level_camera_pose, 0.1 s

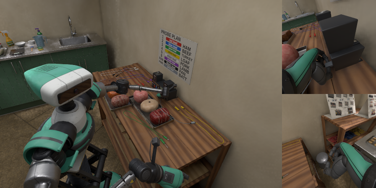R 136 665 381, 21 81 55, 92 3 -39, 11, tips 18 28 106, 18 66 107, 6 44 74, -10 40 66, -21 39 60. L 210 886 1189, 34 91 23, 49 4 -87, 4, tips 15 -34 106, 18 -61 109, 6 -45 63, -10 -43 55, -22 -42 51. Base. Camera 905, 0 57 82, 100 0 0
R534666345521581555592503461011t500500500i500500500m500500500r500500500l500500500 L552721547534591523549504413004t500500500i500500500m500500500r500500500l500500500 B500500500

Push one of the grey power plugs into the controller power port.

R534666346521581555592503461011 L553721547534591523549504413000t506478485i505523483
